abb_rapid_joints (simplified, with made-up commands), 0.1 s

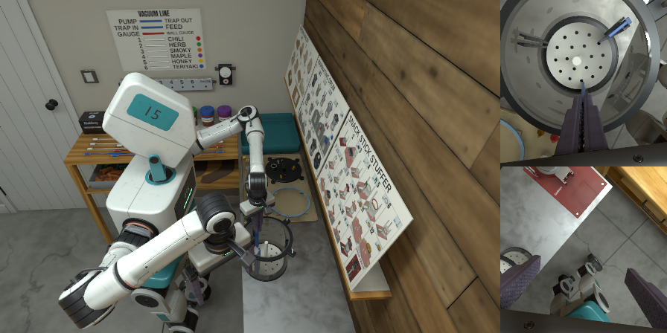R joints 162 50 -126 88 -49 115 -101, 359 -338 1294, 0 0 -100, -72 -70 0, 128. L joints 114 22 -109 108 -71 75 -149, 392 54 1005, 1 0 -100, -76 -65 0, 3. Torso joints 394. Base. Camera 481 -702 1997, -11 75 -66, 99 15 -1
T_ROB_R: MoveAbsJ [161.6,50.4,-126.0,88.4,-49.2,115.1,-101.2], v10, fine, tool0;
T_ROB_R: g_MoveTo 128.0;
T_ROB_L: MoveAbsJ [114.5,21.9,-108.8,108.4,-71.1,74.6,-149.1], v10, fine, tool0;
T_ROB_L: g_MoveTo 2.7;
Set_torso [394.4];
Set_base [0.0,0.0,0.0];

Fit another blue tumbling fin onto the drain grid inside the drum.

T_ROB_L: MoveAbsJ [114.3,21.8,-108.9,108.2,-71.2,74.6,-149.2], v20, fine, tool0;
T_ROB_L: g_MoveTo 0.0;
Set_base [0.1,0.0,0.0];
